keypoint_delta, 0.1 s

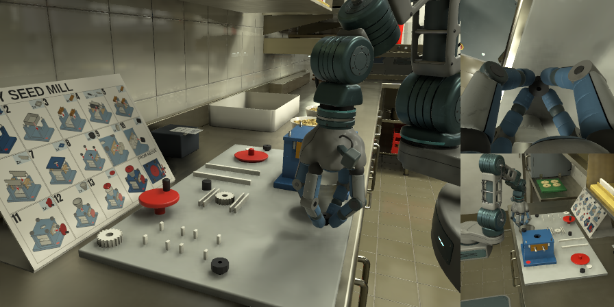R 168 289 572, 0 100 0, -69 0 72, 21, tips 0 -17 156, 19 0 157, 0 23 157, -20 0 157. Base. Camera 1199, 0 30 95, 100 -1 0

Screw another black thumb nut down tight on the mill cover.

R500463518494500514509500487t500516491i475500485m500473485r525500486 B500500500
